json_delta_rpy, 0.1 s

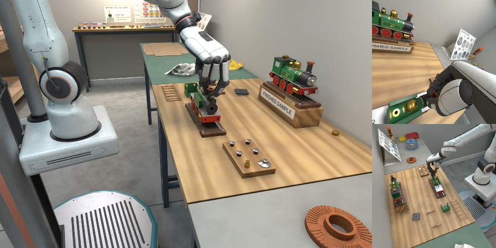R 471 -224 990, 0 0 -100, 46 -89 0, 6, tips 22 53 177, 34 80 178, 8 80 178, -14 61 79, -31 59 72. Base. Camera 89 -829 1260, 39 79 -48, 90 -44 1

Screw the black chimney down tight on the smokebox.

{"arm": {"position": {"x": 0.7, "y": -0.8, "z": 0.8}, "rotation": {"roll": 0.0, "pitch": 0.0, "yaw": -8.9}, "grip": 0.00}}
